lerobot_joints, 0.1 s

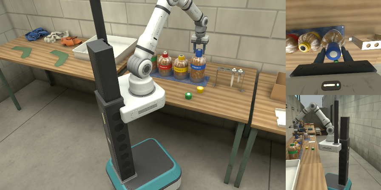R joints -12 32 100 0 47 -22, 597 111 239, 2 1 -100, 56 -83 1, 52. Torso joints 530. Base. Camera -424 -978 966, 36 72 -60, 87 -49 -8
{"j1.pos": -11.7, "j2.pos": 31.6, "j3.pos": 100.1, "j4.pos": 0.0, "j5.pos": 46.8, "j6.pos": -22.4, "grip.pos": 48, "t1.pos": 529.6, "forward.pos": 0.0, "left.pos": 0.0, "turn_left.pos": 0.0}

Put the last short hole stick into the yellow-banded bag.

{"j1.pos": -11.7, "j2.pos": 30.5, "j3.pos": 99.7, "j4.pos": 0.0, "j5.pos": 48.4, "j6.pos": -22.4, "grip.pos": 48, "t1.pos": 529.7, "forward.pos": 0.1, "left.pos": 0.0, "turn_left.pos": 0.0}
